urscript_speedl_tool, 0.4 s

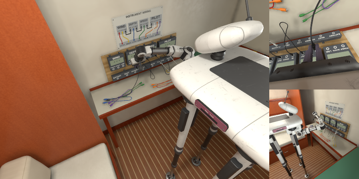R -59 664 995, -23 84 49, -90 0 -43, 11. Base. Camera 1705, -7 68 73, 99 11 0

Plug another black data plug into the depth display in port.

speedl(in_tool([-0.100, -0.012, 0.177, 0.00, 0.08, 0.01]), a=5)
rq_move(255)
set_base([0.000, 0.000, 0.000])
